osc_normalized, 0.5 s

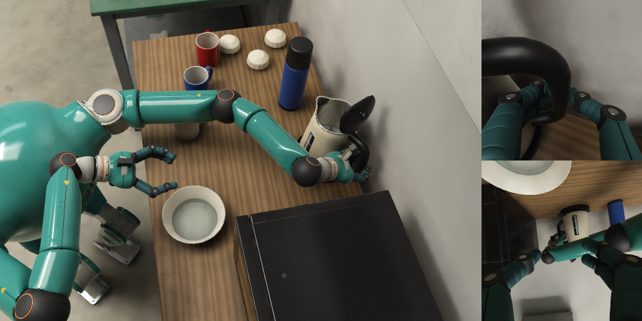R 388 160 213, 64 66 -39, -69 72 8, 54, tips 0 -36 145, 12 35 147, -12 35 147. L 769 503 131, 43 75 -50, 87 -49 1, 11, tips 0 13 145, 12 -12 146, -12 -19 147. Camera 797 -200 1145, -26 44 -86, 83 55 3

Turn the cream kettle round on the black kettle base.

[0.000, 0.000, 0.000, 0.000, 0.000, 0.000, 0.14, 0.000, 0.000, 0.000, 0.000, 0.000, 0.000, 0.000, 0.000, 0.000, -0.155, -0.229, 0.005, 0.003, 0.000, -0.232, 0.99, 0.000, -0.033, -0.013, 0.000, 0.036, -0.012, 0.000, 0.034, -0.011]
